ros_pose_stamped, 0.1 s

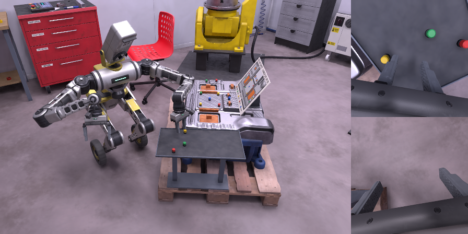R 388 -283 613, 39 -23 -89, -50 -87 0, 110. L 515 174 549, 13 2 -99, 16 -99 0, 43. Base. Camera 1522 -571 1505, -67 47 -57, 58 82 -1
right_pose: {position: {x: 0.3880, y: -0.2826, z: 0.6133}, orientation: {x: 0.940, y: -0.251, z: 0.224, w: 0.062}}
right_gripper: {position: 0.1100}
left_pose: {position: {x: 0.5153, y: 0.1743, z: 0.5485}, orientation: {x: -0.994, y: -0.081, z: -0.068, w: 0.004}}
left_gripper: {position: 0.0426}
base: {forward: 0.0000, left: 0.0000, turn_left: 0.000}

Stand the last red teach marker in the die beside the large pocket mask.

right_pose: {position: {x: 0.3880, y: -0.2826, z: 0.6132}, orientation: {x: 0.940, y: -0.251, z: 0.224, w: 0.061}}
left_pose: {position: {x: 0.5455, y: 0.1310, z: 0.5495}, orientation: {x: -0.996, y: -0.046, z: -0.072, w: 0.001}}
